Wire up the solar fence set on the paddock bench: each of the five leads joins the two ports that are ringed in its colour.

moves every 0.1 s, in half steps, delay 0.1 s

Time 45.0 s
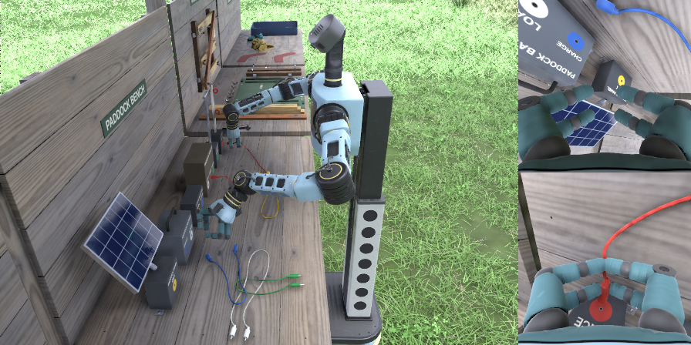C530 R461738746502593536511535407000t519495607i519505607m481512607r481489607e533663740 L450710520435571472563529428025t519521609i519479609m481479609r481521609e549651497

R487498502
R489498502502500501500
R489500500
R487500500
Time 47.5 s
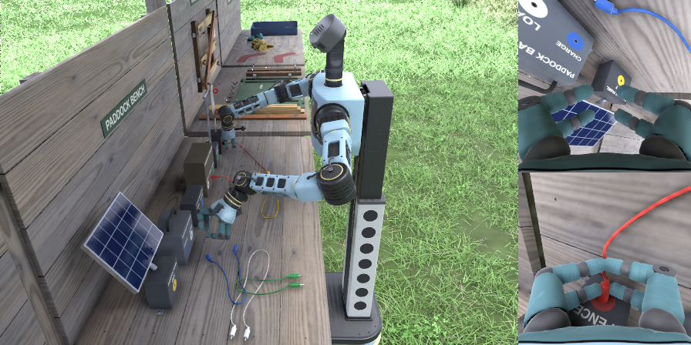C530 R455738747501592539513539409000t519495607i519505607m481512607r481490607e527665736 L450710520435571472563529428025t519521609i519479609m481479609r481521609e549651497

hold
hold
hold
R503498499t500509491i500485484m500483484r500516486
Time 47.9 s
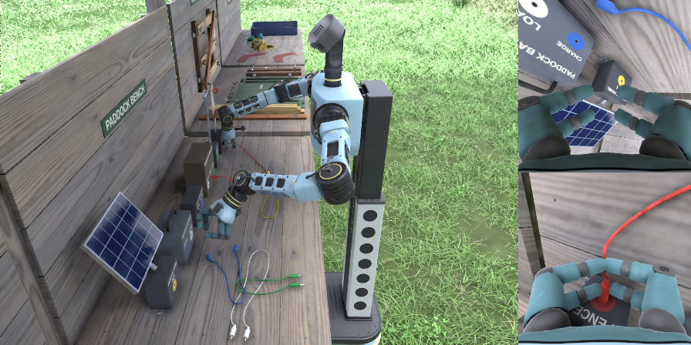C530 R455739747501592539512538408000t519495607i519505607m481512607r481490607e527665736 L450710520435571472563529428025t519521609i519479609m481479609r481521609e549651497

Rt500496498i500500495m500495495r500503496
Rt500486502i500513501m500507501r500492502
R502498501t500485502i500516502m500509501r500490502
Rt500487503i500515504m500509502r500490503
Rt500494501i500508502r500494502
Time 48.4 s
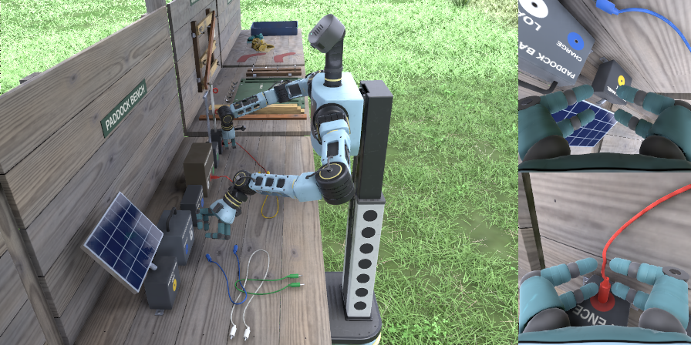C530 R455738747502592539512538409018t519482609i519516608m481518608r481482608e527665736 L450710520435571472563529428025t519521609i519479609m481479609r481521609e549651497

Rt500499501i500503501m500502501r500498501
Rt500501500
Rm500499500
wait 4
R522474499 L507512505489520483500
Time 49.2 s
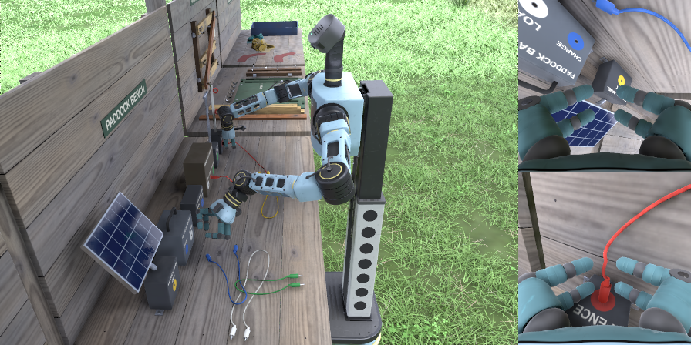C530 R455738747501592539512538409025t519480609i519521609m481521609r481479610e527665736 L450710520435571472563529428025t519521609i519479609m481479609r481521609e549651497

R541448498499500504500 L510526508475540468500
R561430496500506519500 L513532511469556457500
R571430491499512538500 L514530509468560453500
R572436488499520557500 L513526507470564453500
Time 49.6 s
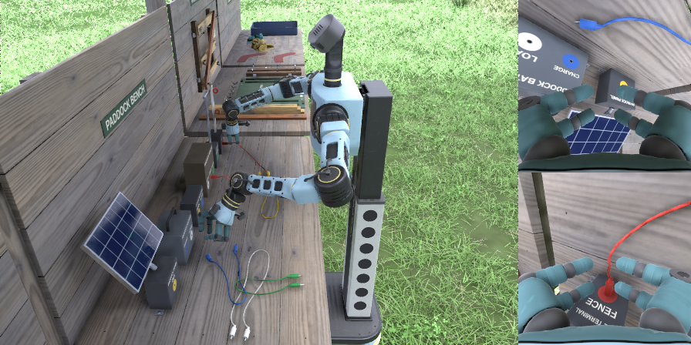C530 R461730746496592539509539408025t519480609i519521609m481521609r481479610e534661741 L452715521443579476548508413025t519521609i519479609m481479609r481521609e548653498

R568442482496524571500 L511522506472566454500
R559444477491524580500 L509522503476570455500
R551442469488522581500 L506520502479572457500
R546438467485518571500 L504518501483574458500
